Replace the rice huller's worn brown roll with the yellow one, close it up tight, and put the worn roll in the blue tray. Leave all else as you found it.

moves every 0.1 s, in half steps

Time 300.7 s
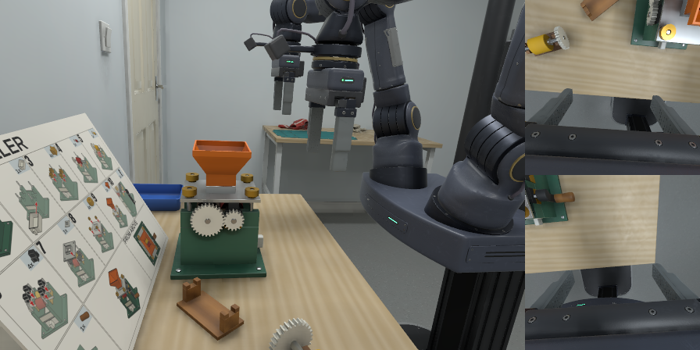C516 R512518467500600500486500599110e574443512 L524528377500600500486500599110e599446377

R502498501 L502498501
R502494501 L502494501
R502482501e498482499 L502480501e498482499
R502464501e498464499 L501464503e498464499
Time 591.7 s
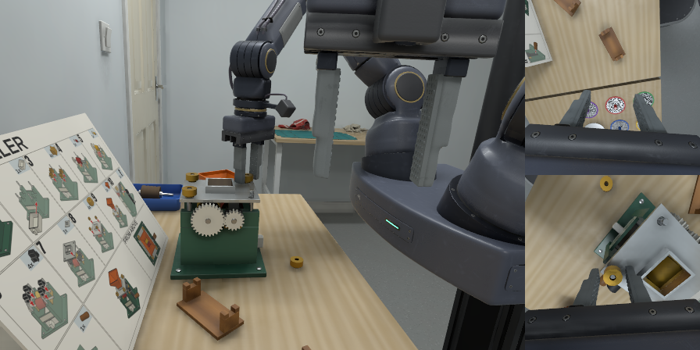C516 R494550418500600500438500422036e524440470 L520516310500600500599500488060e591426320

R502498500498592500500
R502498502500610500500e509488480
R502498502500612500500
R502498502500612500500
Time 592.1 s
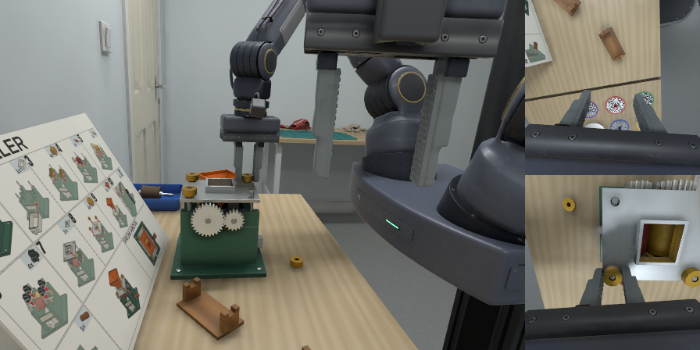C516 R494550418500600500401500485025e526437466 L520516310500600500599500488060e591426320

R502498502500614500500
R502498502500614500500
R502498502500612500500
R502498502498614500500
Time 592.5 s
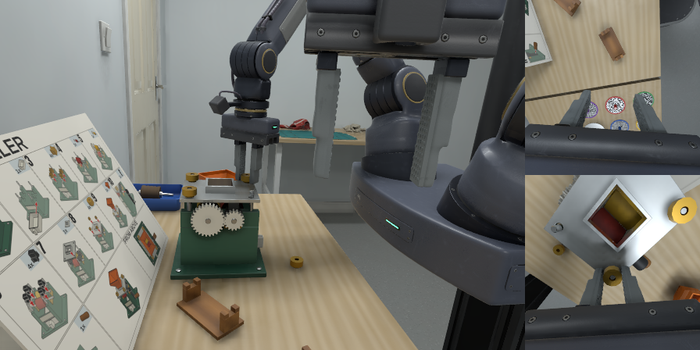C516 R494550418500600500423500564025e529434459 L520516310500600500599500488060e591426320

R502498502498612500500
R502498502500610500500
R502498502500612500500
R502498502498614500500
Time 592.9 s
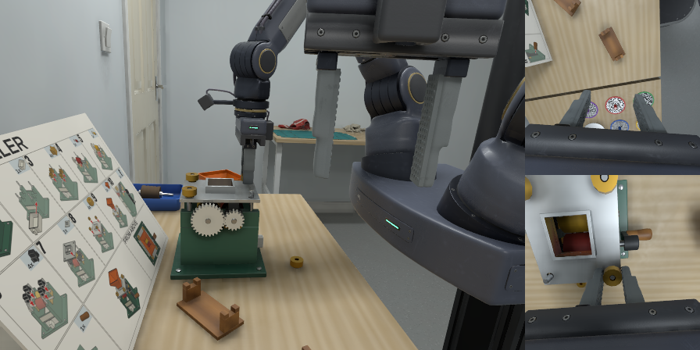C516 R494550418500600500494500600025e532432452 L520516310500600500599500488060e591426320

R502498502500614500500
R502498502500612500500
R502498502498612500500
R502498502500614500500
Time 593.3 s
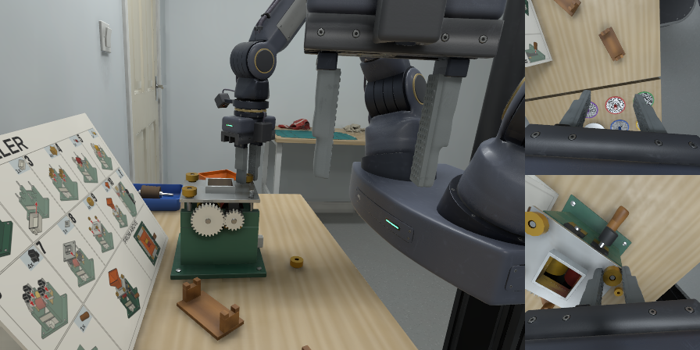C516 R494550418500600500563500577025e536430445 L520516310500600500599500488060e591426320

R502498502500612500500
R502498502500614502500
R502498502500612502500
R502498502500614500500
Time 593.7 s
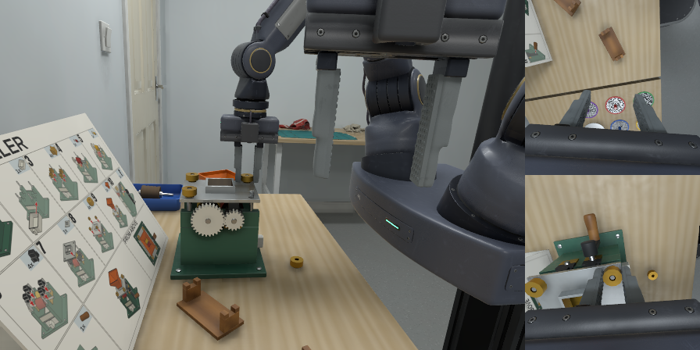C516 R494550418500600500600500495025e539430436 L520516310500600500599500488060e591426320

R502498502500606500500
R502498502500564500500
R502498502500526500500
R502498502500496500500
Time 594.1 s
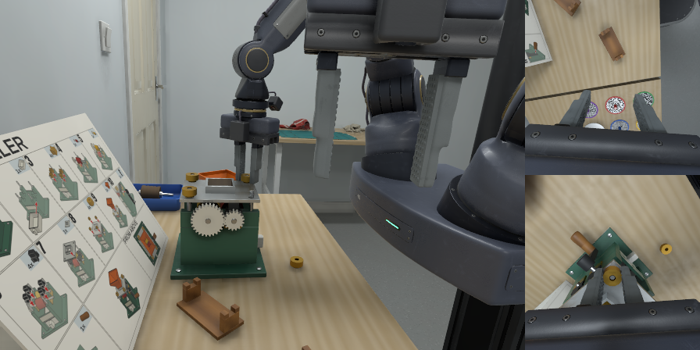C516 R494550418500600500586500449023e542430430 L520516310500600500599500488060e591426320

hold
hold
hold
hold
R502498502500512500500
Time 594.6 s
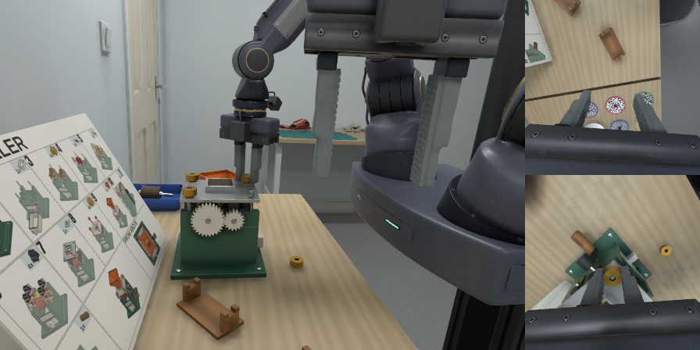C516 R494550418501600500587500451023e542430431 L520516310500600500599500488060e591426320

R502498502500526502500
R502498502500534502500
R502500502500536500500
R502498502500488500500
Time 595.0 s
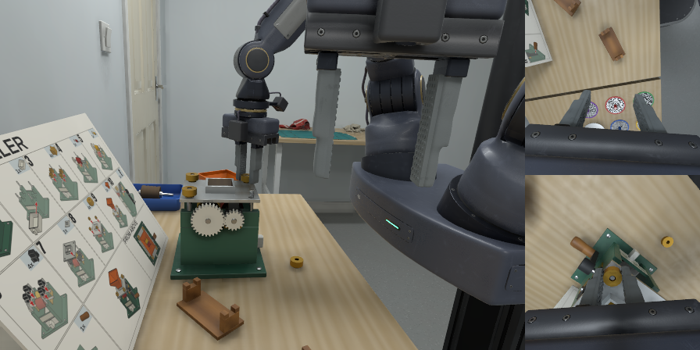C516 R494550418500600500576500435025e543430428 L520516310500600500599500488060e591426320

hold
hold
hold
hold
R502498500500500500512
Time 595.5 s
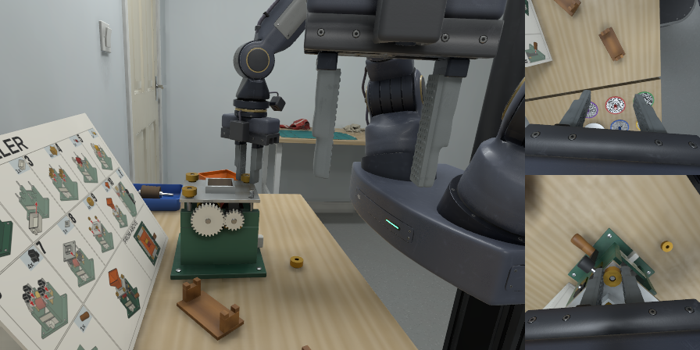C516 R494550418500600500583500444024e542430430 L520516310500600500599500488060e591426320

hold
hold
hold
R500500502
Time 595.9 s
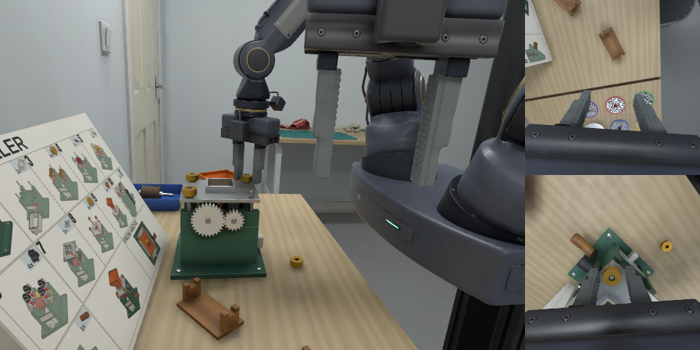C516 R495550418500600500583500444036e542430429 L520516310500600500599500488060e591426320

hold
R502496502500496500500
R502490502500490500500
R502484502500482500500
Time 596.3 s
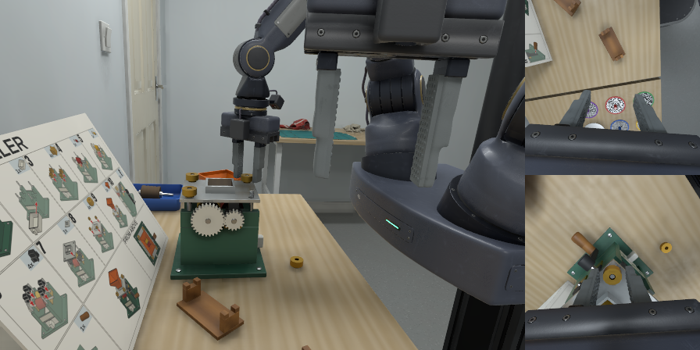C516 R494549418500600500585500447036e543430430 L520516310500600500599500488060e591426320

R502476502500474500500
R504472500500468500503
R506470498500464500500
R510478496500462500500
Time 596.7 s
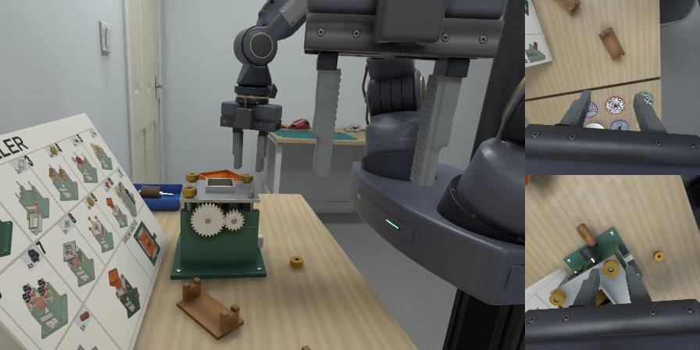C516 R495543417500600500596500471036e545427435 L520516310500600500599500488060e591426320

R516490491500462500500
R522498487500464500500
R523500485500464500500
R525502483500464500500
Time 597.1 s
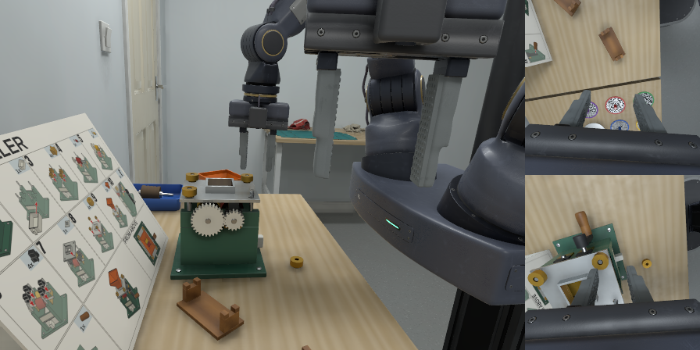C516 R499543415500600501600500495039e547426437 L520516310500600500599500488060e591426320

R525502483500464500500
R525504483498464500500
R525504483498462500500
R525506485500464498500
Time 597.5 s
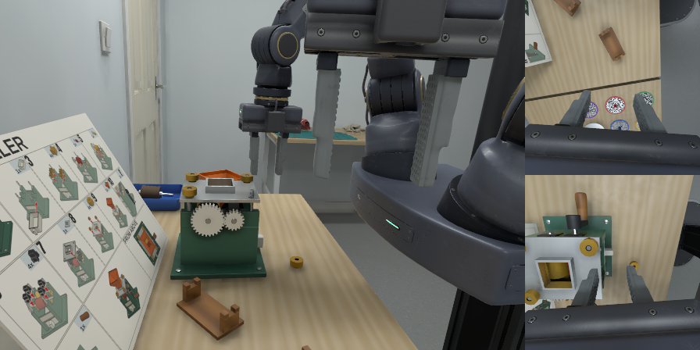C516 R505544410500600500597500526039e548426438 L520516310500600500599500488060e591426320

R525510483500464500500
R523512485500464500500
R522514487500464500500
R520514489500464500500
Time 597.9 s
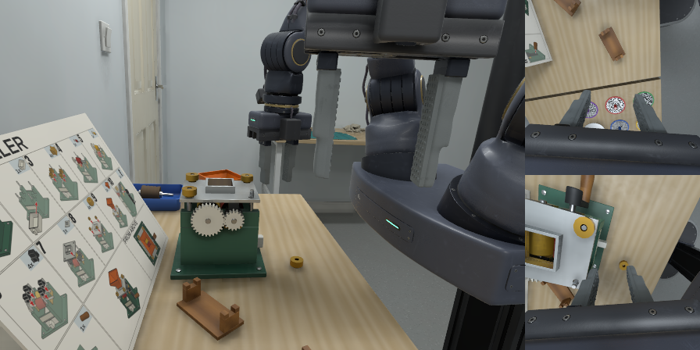C516 R509547407500600500586500551039e547426437 L520516310500600500599500488060e591426320

R518516489500464500500
R516518489500464500500
R516520489500462500500
R516522491500462500500
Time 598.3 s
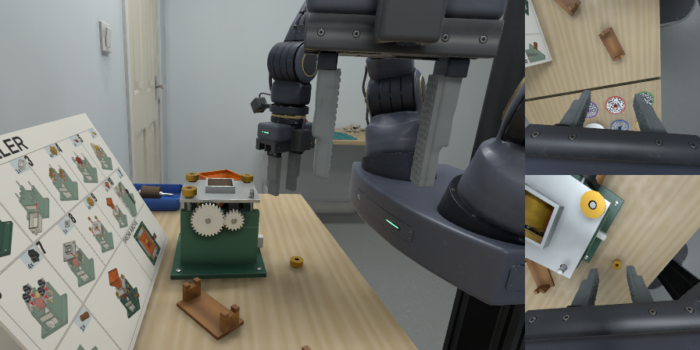C516 R512551404500600501569500573039e544427436 L520516310500600500599500488060e591426320

R516522491500464500500
R516524491498464500500
R514524492498464500500
R514526494500464500500
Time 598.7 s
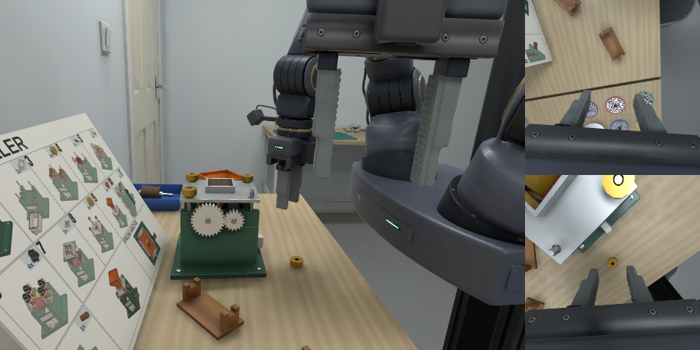C516 R515556403500600500549500587039e541430433 L520516310500600500599500488060e591426320

R516524493500464500500
R514522492500464500500
R512522494500464500500
R510520494500464500500
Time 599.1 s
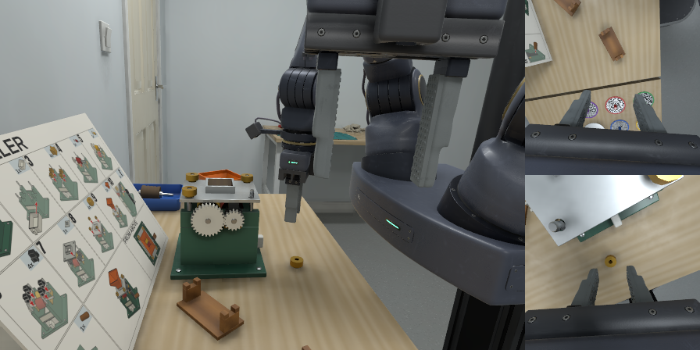C516 R517562401500600500521500598039e537432430 L520516310500600500599500488060e591426320

R510518496500464500500
R510522496500464500500
R512532494500464500500
R512536494500464500500
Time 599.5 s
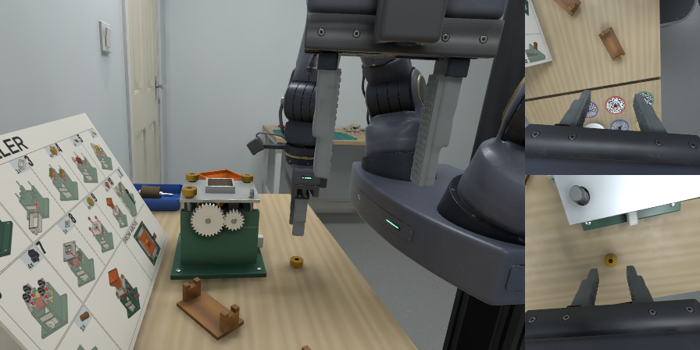C516 R520568399500600501494499600039e534436427 L520516310500600500599500488060e591426320

R510532496498466500500
R508526498498470500500
R506518500500478500500
R504510500500488500500
